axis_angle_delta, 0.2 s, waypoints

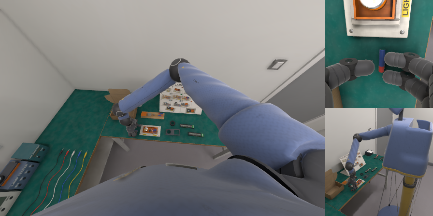R 545 201 26, 17 -4 -99, -96 22 -17, 13, tips 0 -18 158, 15 17 160, -15 17 160. Base. Head -5 55. Camera 129 -7 935, 57 -5 -82, -9 -100 0

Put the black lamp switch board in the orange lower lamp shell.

position: 1.9 -2.3 2.5; rotation: 0.25 0.42 -0.87 9.2; gripper: 1.5; thumb: 0.0 -0.1 0.0; index: 0.0 0.1 0.0; middle: 0.0 0.1 0.0
base: 0.0 0.0 0.0
